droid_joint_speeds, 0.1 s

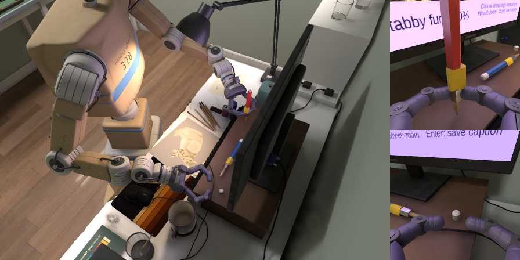R joints -29 11 21 123 -16 -23 118, 391 -407 179, 94 -7 -34, -11 -99 -9, 26, tips 0 -22 130, 0 21 131. L joints 41 -5 -28 47 -41 -3 96, 537 -102 193, 41 -87 -26, -91 -42 -3, 9, tips 0 14 130, 0 -11 131. Torso joints 555. Base. Camera 373 -811 1020, -4 61 -79, 100 3 -3

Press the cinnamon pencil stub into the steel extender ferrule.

[0.42, 0.29, -0.10, -0.25, -0.20, -0.47, 0.20, 0.79, 0.000, 0.000, 0.000, 0.000, 0.000, 0.000, 0.01, 0.00, 0.00, -0.02, 0.00, 0.01, 0.00, 1.00, 0.000, 0.000, 0.000, 0.000, 0.000, 0.000, 0.000, 0.000, 0.000, 0.00]
